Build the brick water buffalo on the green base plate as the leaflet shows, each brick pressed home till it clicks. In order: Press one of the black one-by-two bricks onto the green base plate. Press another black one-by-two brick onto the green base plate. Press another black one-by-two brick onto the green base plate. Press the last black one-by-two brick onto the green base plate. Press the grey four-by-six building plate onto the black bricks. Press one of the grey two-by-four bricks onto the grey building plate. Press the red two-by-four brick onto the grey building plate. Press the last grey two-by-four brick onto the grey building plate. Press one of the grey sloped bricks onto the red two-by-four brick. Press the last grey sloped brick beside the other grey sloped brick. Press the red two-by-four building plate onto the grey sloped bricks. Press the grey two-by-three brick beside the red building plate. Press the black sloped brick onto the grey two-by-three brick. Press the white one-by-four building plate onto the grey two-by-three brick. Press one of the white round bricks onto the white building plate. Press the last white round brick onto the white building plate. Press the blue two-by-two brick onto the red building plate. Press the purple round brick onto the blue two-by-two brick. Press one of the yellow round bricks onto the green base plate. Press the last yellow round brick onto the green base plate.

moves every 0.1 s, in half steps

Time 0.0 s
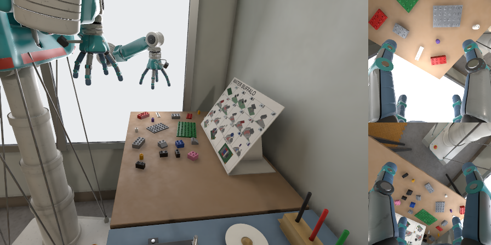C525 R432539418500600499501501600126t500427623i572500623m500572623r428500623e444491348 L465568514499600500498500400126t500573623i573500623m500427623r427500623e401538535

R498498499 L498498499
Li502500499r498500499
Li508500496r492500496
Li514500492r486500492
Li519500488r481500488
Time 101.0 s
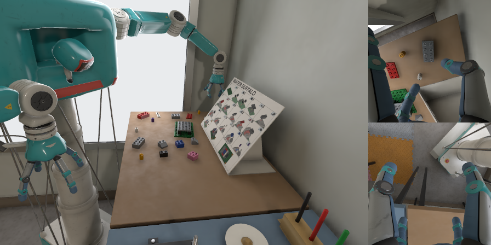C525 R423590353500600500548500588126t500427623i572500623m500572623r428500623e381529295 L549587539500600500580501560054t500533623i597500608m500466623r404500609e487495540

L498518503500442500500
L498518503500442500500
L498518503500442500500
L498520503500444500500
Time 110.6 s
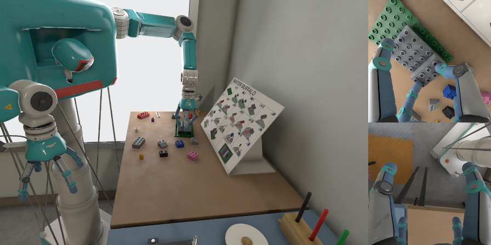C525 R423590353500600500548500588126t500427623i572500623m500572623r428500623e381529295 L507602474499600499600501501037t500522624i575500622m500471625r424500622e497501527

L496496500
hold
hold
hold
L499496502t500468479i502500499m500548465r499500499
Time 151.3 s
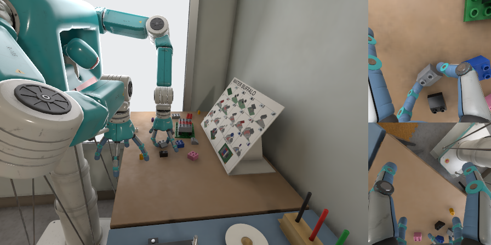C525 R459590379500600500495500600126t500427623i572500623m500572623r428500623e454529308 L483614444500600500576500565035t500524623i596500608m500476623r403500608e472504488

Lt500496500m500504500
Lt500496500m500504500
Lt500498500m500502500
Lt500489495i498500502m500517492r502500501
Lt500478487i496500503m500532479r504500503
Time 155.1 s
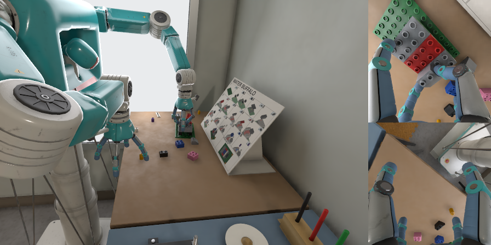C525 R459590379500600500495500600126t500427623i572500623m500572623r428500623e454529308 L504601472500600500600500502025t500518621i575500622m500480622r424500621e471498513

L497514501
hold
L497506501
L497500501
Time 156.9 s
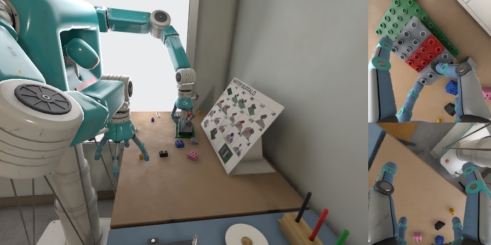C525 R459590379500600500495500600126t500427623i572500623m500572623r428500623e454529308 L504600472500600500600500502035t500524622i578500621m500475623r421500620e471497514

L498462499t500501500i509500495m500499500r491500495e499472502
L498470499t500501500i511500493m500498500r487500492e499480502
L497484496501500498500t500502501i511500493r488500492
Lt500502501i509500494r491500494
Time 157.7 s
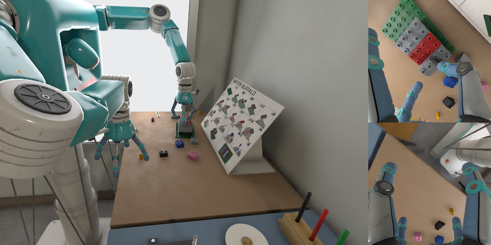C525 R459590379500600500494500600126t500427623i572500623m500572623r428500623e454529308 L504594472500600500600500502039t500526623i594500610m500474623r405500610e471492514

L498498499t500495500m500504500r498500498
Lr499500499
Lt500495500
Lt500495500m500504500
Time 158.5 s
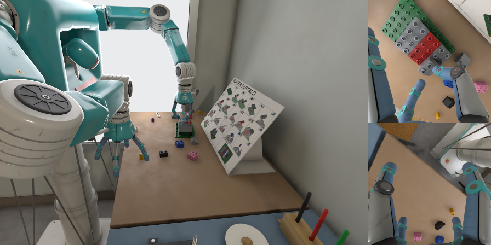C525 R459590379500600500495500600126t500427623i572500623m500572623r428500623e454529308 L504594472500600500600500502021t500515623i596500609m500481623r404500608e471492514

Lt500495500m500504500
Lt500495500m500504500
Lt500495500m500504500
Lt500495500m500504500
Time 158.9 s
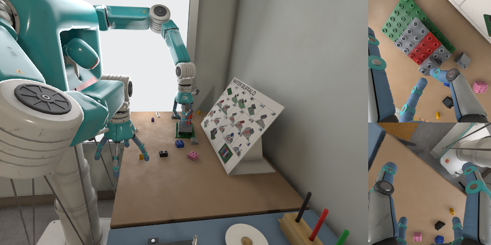C525 R459590379500600500495500600126t500427623i572500623m500572623r428500623e454529308 L504594472500600500600500502011t500509623i596500609m500485623r404500608e471492514

Lt500495500m500505500
Lt500495500m500505500
Lm500505500
Lm500505500
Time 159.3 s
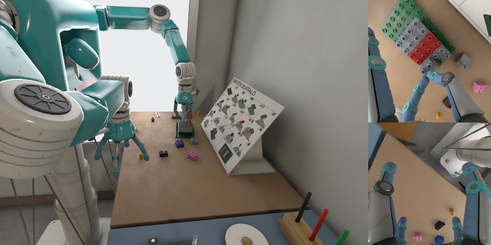C525 R459590379500600500495500600126t500427623i572500623m500572623r428500623e454529308 L504594472500600500600500502000t500504623i596500609m500490623r404500608e471492514

L497504501m500505500
L497514501m500506500
L498520499t500495497m500507496r501500501
L500522500t500492495i496500504m500511493r505500504
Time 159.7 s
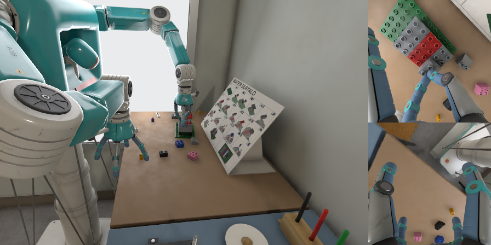C525 R459590379500600500495500600126t500427623i572500623m500572623r428500623e454529308 L504596472500600500600500502000t500504624i596500609m500495623r404500608e471494514

L500528500t500495497i494500505m500505497
L501532503i495500504r505500504
L501532503m500502500r505500504
L501532503t500484490i498500502m500517490r505500504
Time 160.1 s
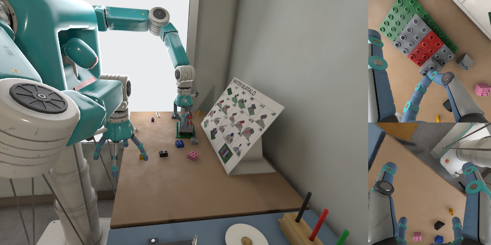C525 R458590379501600500495500600126t500427623i572500623m500572623r428500623e454529308 L503598471501600500600499502000t500504623i591500613m500496620r409500613e471495513

L501526503t500474479i497500502m500530475r505500503
L497512505t500471474i495500503m500537463r505500503
L494496506i495500503m500538462r505500503
L494480506i494500504r506500503e499482502
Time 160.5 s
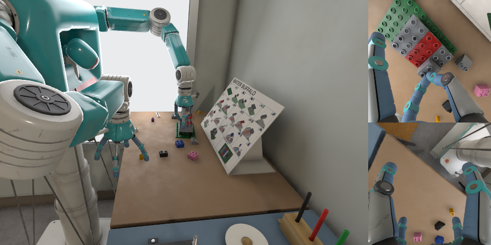C525 R459590379500600500494500600126t500427623i572500623m500572623r428500623e454529308 L504598471500600500600500502000t500502622i586500616m500496621r415500617e471495514

L496472503i494500503r506500503
L497480498t500470473i494500503m500535464r506500503
Li495500503r505500502
Li495500502r504500502
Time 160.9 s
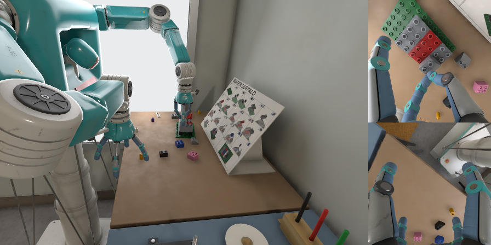C525 R459590379500600500495500600126t500427623i572500623m500572623r428500623e454529308 L504594472500600500600500502000t500503623i579500620m500497620r422500620e471492514

Li496500502
L500488500500492500500t500473476i499500500m500532468r499500500
L501470498497480501500t500489489i509500495m500516487r492500496
L503466490496466500500t500508498i516500491m500493500r485500491
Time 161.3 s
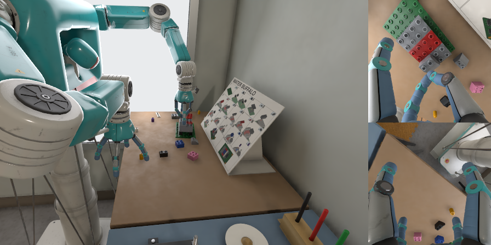C525 R459590379500600500495500600126t500427623i572500623m500572623r428500623e454529308 L504593472500600500600500507000t500503623i577500621m500497620r423500621e470490515

L509480480496454500500t500515500i514500491m500483503r485500491
L513496473495448497500t500514501i511500492r489500492e506500476
L513506473495448497500t500509502m500488503r492500494e507502472
L513508477495448497500t500503501i505500495
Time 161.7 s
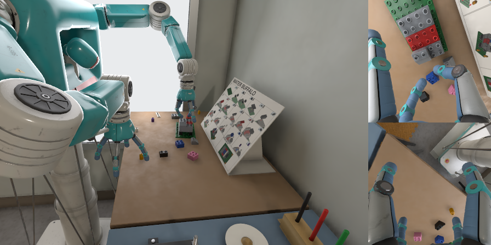C525 R459590379500600500495500600126t500427623i572500623m500572623r428500623e454529308 L507590466502600496590500545023t500519623i591500613m500483623r407500611e471489511

L512510479495446497500i506500495m500499500
L510508478495446497500t500499500
L510508478496446495500i503500497e505502471
L510508478496446495500e505500466
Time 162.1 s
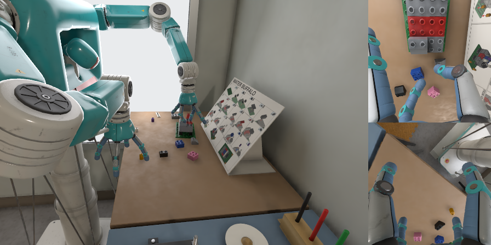C525 R459590379500600500495500600126t500427623i572500623m500572623r428500623e454529308 L509593462507600494564500576024t500519623i596500609m500481623r404500609e472490506

L510508478496448495500t500499500i501500499m500501500e503498465
L510510478497448494500t500499500i503500497
L511510476498446495500i503500497
L512514479498446495500i503500497e504522468
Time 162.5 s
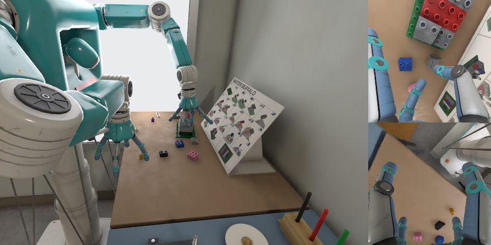C525 R459590379500600500495500600126t500427623i572500623m500572623r428500623e454529308 L512596457513599496529500596022t500517623i594500610m500482623r404500609e473491498

L512522482498446495500
L509530489498452495500
L506530494500462496500e500536484
L504522497502476497500e500534496
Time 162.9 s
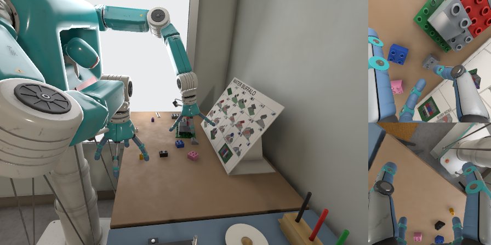C525 R459590379500600500495500600126t500427623i572500623m500572623r428500623e454529308 L515602454517598501494500600022t500517623i594500611m500482623r404500609e473497493

L502510501501490498500e498514499
hold
hold
hold
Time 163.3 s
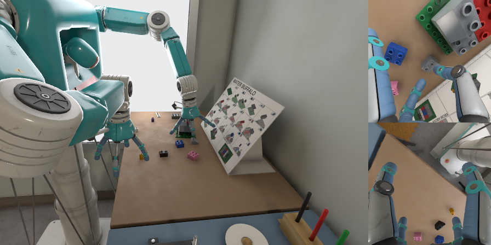C525 R459590379500600500495500600126t500427623i572500623m500572623r428500623e454529308 L515603454518598502490500599022t500517623i594500611m500482623r404500609e473499492

L498496499
hold
hold
L498496499
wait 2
L502516501498498499500
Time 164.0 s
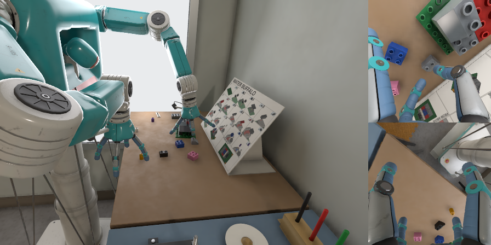C525 R459590379500600500495500600126t500427623i572500623m500572623r428500623e454529308 L515603454518598502490500599022t500517623i594500611m500482623r404500609e473499492

L505532503
L505532503
L504518500
L500510500
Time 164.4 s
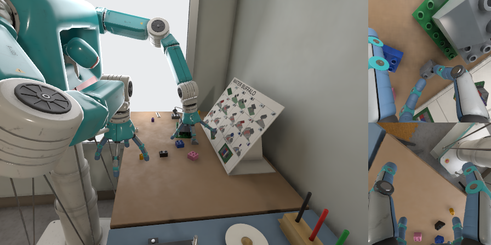C525 R459590379500600500495500600126t500427623i572500623m500572623r428500623e454529308 L517610454518598502489500599022t500517623i594500611m500482623r404500609e472506492

L500504500
hold
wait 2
Lt500495500i502500498m500504500
hold
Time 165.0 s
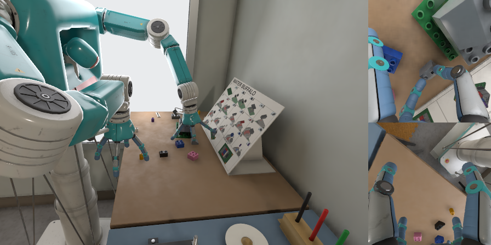C525 R459590379500600500495500600126t500427623i572500623m500572623r428500623e454529308 L517610454518598502489500599021t500517623i594500611m500483623r404500609e472507491

Lt500499500m500501500
Lt500495497i502500498m500508496r501500501
L498496499i501500499m500509495r502500502
L497492501t500493497i499500500m500509496r503500503
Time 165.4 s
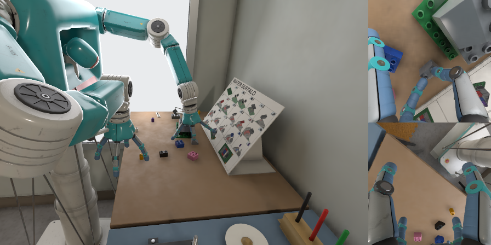C525 R459590379500600500495500600126t500427623i572500623m500572623r428500623e454529308 L517610454518598502489500599015t500514622i593500612m500486622r404500609e472506492

L495486502r503500503
L496480500t500494498i499500500m500508497r503500503
L498482499t500493497m500509496r503500503
L498490499t500493496i501500499m500510495r503500502
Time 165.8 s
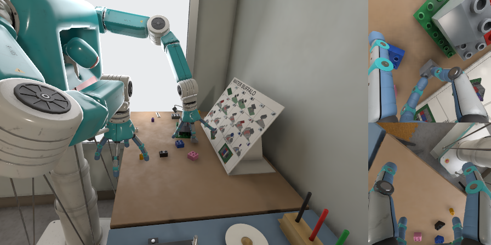C525 R459590379500600500495500600126t500427623i572500623m500572623r428500623e454529308 L516607454518598502489500599013t500513623i588500616m500487622r408500612e473503492

Lt500492495i501500499m500512494r503500502
Lt500491495i501500499m500513493r502500502
Lt500492496i501500500m500512494r501500501
L496486500500508500500t500495498i501500500m500507497r501500500
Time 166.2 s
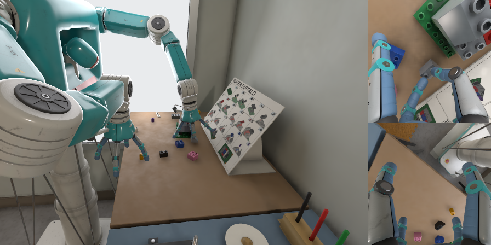C525 R459590379500600500495500600126t500427623i572500623m500572623r428500623e454529308 L516607454518598502490500599013t500513622i586500617m500487622r413500616e473503492

L491466500500522500500
L490452501500534500500r501500501e502456522
L491448504500546500500r504500502e502454526
L490450506500554500500
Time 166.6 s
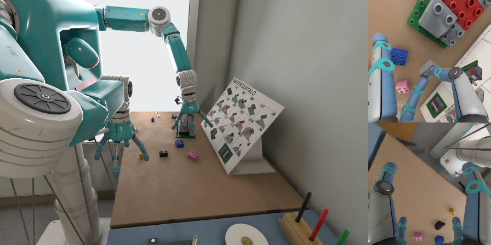C525 R459590379500600500494500600126t500427623i572500623m500572623r428500623e454529308 L514597455518598496519500598013t500513623i585500618m500487622r417500618e473495497

L492454507500556500500i501500499r502500501
L492462514500554500500r503500502
L496468520500554500500
L496474528500556500500e493492546
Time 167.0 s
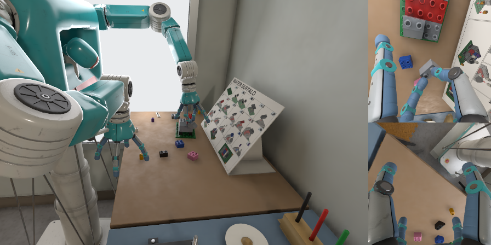C525 R459590379500600500495500600126t500427623i572500623m500572623r428500623e454529308 L513590457515598490553500585013t500513623i582500619m500487622r419500620e472491507

L496480532500556500500r501500500
L498482533500554500500
L498482536501554498500
L498480536501556498500r502500501
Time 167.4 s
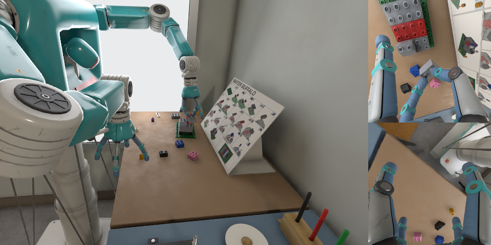C525 R459590379500600500495500600126t500427623i572500623m500572623r428500623e454529308 L513587464510598485582500557013t500513623i582500619m500487622r421500620e470491517

L498480536500556500500e488504539
L497488537500556500500e488506534
L497498537501554498500
L500512530501546498500
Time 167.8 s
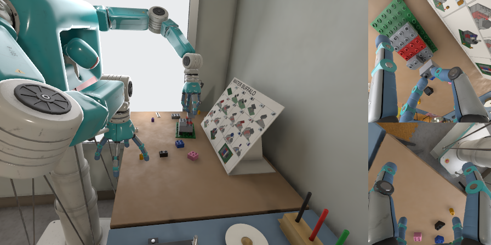C525 R459590379500600500495500600126t500427623i572500623m500572623r428500623e454529308 L512585473503598482599500514013t500513623i582500619m500487622r423500621e467493525

L498524515500532500500
L498522503500518500500
L498510499
hold
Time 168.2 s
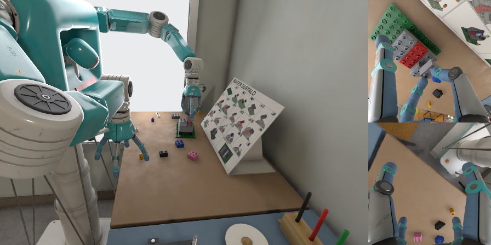C525 R459590379500600500495500600126t500427623i572500623m500572623r428500623e454529308 L512589474501598482600500503013t500513623i582500619m500487622r423500621e467498526

L497496501500500500500
L498496499
hold
L500500500
L500508500499498497500
L498512499498498495500
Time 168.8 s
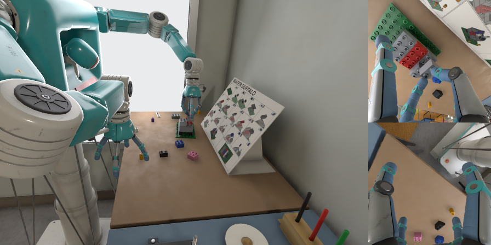C525 R459590379500600500495500600126t500427623i572500623m500572623r428500623e454529308 L513590474501598482600499503013t500513623i582500619m500487622r423500621e467498526

L498514499
L499514502
L497516501
L496510500
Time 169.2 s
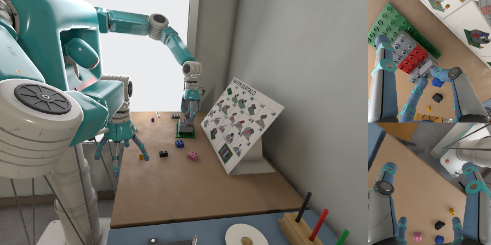C525 R459590379500600500495500600126t500427623i572500623m500572623r428500623e454529308 L512594474503598481600498504013t500513623i582500619m500487622r423500621e467501526

L494504499
L494502499
L496504500
L498506499
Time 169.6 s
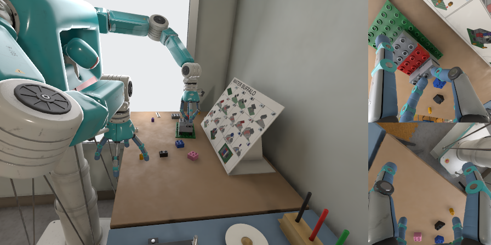C525 R459590379500600500495500600126t500427623i572500623m500572623r428500623e454529308 L512595474503598481600498503013t500513623i582500619m500487622r423500621e467501526

L499504502
Le502498497
L499498497
L500500496
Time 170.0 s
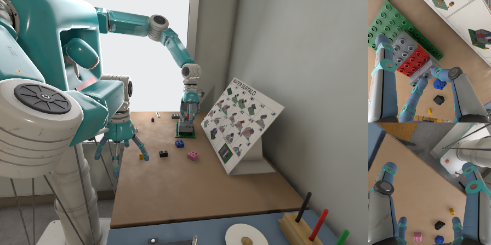C525 R459590379500600500495500600126t500427623i572500623m500572623r428500623e454529308 L512596474503598481600498503013t500513623i582500619m500487622r423500621e467502525

L500504500
L499508502t500495497m500508496
L499510502t500493496i503500498m500510495r501500500
Lt500492496m500512494
